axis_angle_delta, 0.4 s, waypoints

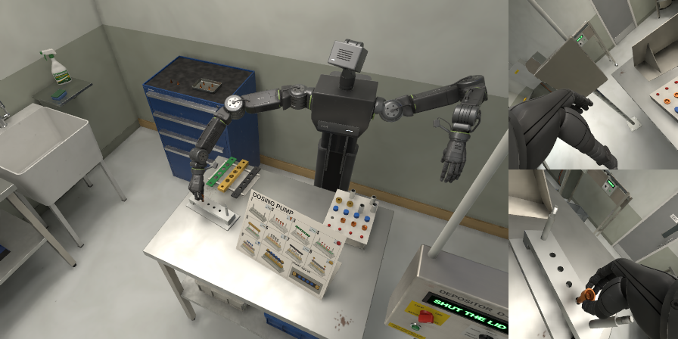R 552 -550 987, 0 1 -100, 99 13 0, 15, tips 11 24 104, 19 52 105, 5 51 105, -9 36 47, -19 35 43. L 391 412 1303, 0 0 -100, -100 0 0, 81, tips 13 10 103, 18 -89 104, 3 -90 105, -11 -90 102, -24 -88 86. Base. Camera 1384 92 2197, -64 -27 -72, -34 94 -5

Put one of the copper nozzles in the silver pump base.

right position: 0.0 0.0 -2.4; gripper: 0.0; thumb: 0.2 1.3 -0.3; index: -0.1 -0.7 -0.2; middle: 0.1 -0.6 -0.2; ring: 0.0 0.0 0.0; little: 0.0 0.0 0.0
left position: 0.0 0.0 0.0; rotation: -0.60 0.80 -0.02 0.1
base: 0.0 0.0 0.0
